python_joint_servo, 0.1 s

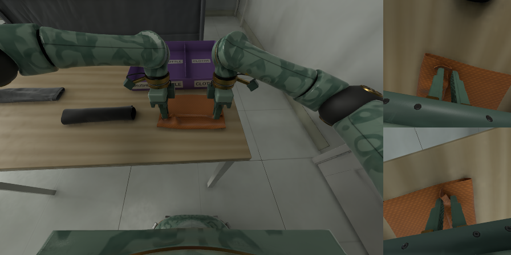R joints 91 25 -73 94 130 -129 25, 523 -93 22, -15 2 -99, -99 1 15, 14. L joints 115 25 -106 94 133 -96 5, 527 98 22, -15 0 -99, 99 0 -15, 14. Torso joints 164. Base. Head 0 57. Camera 220 0 401, 54 0 -84, 0 -100 0
right.servo_j([1.583, 0.429, -1.275, 1.642, 2.273, -2.247, 0.428])
right.gripper.move(0.014)
left.servo_j([2.005, 0.429, -1.846, 1.632, 2.323, -1.683, 0.086])
left.gripper.move(0.014)
torso.move(0.164)
base.move(0.000, 0.000, 0.000)
head.move(-0.002, 0.999)

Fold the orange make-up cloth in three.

right.servo_j([1.547, 0.448, -1.239, 1.720, 2.161, -2.250, 0.452])
left.servo_j([2.013, 0.463, -1.846, 1.717, 2.188, -1.623, 0.130])
head.move(-0.005, 0.998)
